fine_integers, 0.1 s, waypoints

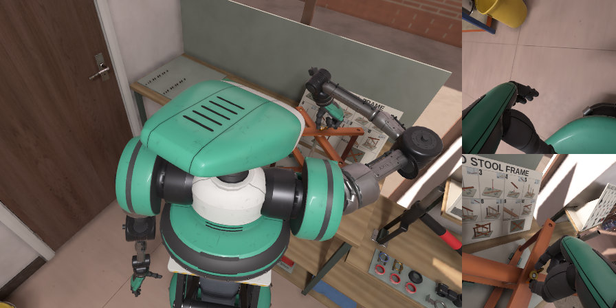R 438 -304 1145, -1 10 -100, 17 -98 -10, 8, tips 13 30 125, 16 62 125, 6 44 73, -10 40 65, -21 39 59. L -5 332 445, 5 -47 -88, 40 -80 45, 96, tips 15 12 123, 21 -106 124, 4 -106 125, -13 -107 122, -28 -104 102. Base. Camera -362 -20 1829, 66 4 -75, 13 -99 6
43845,-30383,114538,-30334,-2555,41,811,1323,2981,12457,1579,6231,12500,648,4352,7281,-962,4034,6511,-2146,3931,5892,-488,33220,44490,25914,5605,-682,9600,1507,1200,12309,2110,-10567,12423,397,-10621,12530,-1254,-10691,12154,-2814,-10438,10221,0,0,0

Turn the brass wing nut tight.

43813,-30460,115820,-29625,-7376,132,938,1523,2978,12458,1476,6440,12603,644,4354,7294,-972,4095,6450,-2125,3932,5899,-464,33186,44508,25915,5565,-652,9600,1502,1195,12310,2112,-10563,12425,397,-10616,12531,-1257,-10692,12153,-2815,-10435,10223,-15,-30,-1
